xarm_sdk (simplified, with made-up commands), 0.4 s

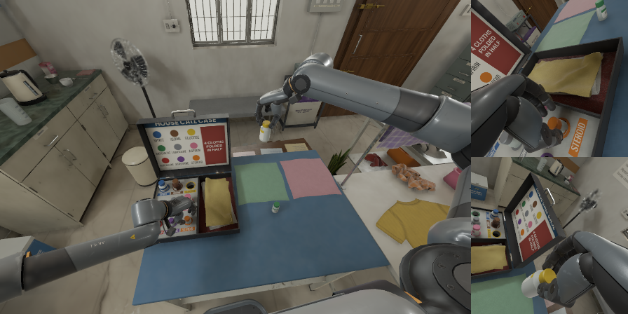R 614 -227 397, 0 0 -100, 75 66 0, 19, tips 17 28 123, 25 64 124, 6 63 124, -14 43 57. L 486 114 71, -2 -1 -100, -73 68 1, 32, tips 17 -23 124, 26 -71 124, 6 -71 124, -13 -40 66. Base. Head -11 46. Camera 129 -17 755, 68 -14 -72, -20 -98 0
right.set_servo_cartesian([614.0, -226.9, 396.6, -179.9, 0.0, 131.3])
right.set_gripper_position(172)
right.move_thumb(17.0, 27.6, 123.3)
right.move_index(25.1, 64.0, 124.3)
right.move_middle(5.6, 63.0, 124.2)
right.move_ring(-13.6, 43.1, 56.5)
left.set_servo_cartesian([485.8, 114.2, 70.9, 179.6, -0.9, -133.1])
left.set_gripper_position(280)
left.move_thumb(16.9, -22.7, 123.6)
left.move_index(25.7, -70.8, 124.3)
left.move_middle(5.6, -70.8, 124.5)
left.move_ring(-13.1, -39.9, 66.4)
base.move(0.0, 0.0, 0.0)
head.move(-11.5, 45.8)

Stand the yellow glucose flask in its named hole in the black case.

right.set_servo_cartesian([615.8, -179.5, 336.2, -180.4, 0.0, 128.4])
right.set_gripper_position(39)
right.move_thumb(18.8, 42.8, 119.2)
right.move_index(25.1, 56.9, 122.3)
right.move_middle(5.6, 56.2, 121.4)
right.move_ring(-13.5, 42.8, 56.4)
left.set_servo_cartesian([482.6, 121.0, 122.5, 179.6, -0.9, -133.1])
left.set_gripper_position(277)
left.move_thumb(16.8, -22.2, 123.6)
left.move_index(25.9, -70.7, 124.3)
left.move_middle(5.6, -70.9, 124.4)
left.move_ring(-13.2, -40.0, 66.1)
